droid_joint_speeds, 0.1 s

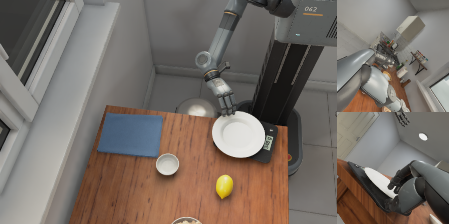R joints -57 13 6 113 -55 48 60, 287 -266 48, 58 33 -75, 65 37 66, 21, tips 17 27 123, 25 65 125, 6 65 124, -14 65 121. L joints 27 36 -9 121 -133 47 -89, 562 5 438, 28 -95 -13, -96 -28 -2, 96, tips 17 13 122, 29 -106 124, 6 -107 125, -18 -107 121. Torso joints 751. Camera 987 -324 1167, -50 -14 -85, -17 98 -6

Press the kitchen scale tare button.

[-0.24, 0.08, 0.17, 0.30, 0.03, 0.09, 0.18, 0.69, 0.000, 0.000, 0.000, 0.000, 0.000, 0.000, 0.000, 0.000, 0.000, 0.000, 0.000, 0.000, -0.01, 0.00, -0.02, -0.02, 0.00, -0.03, -0.02, 0.00, 0.000, 0.000, 0.000, 0.000, 0.000, 0.000, 0.000, 0.000, 0.000, 0.000, 0.000, 0.000, 0.008]
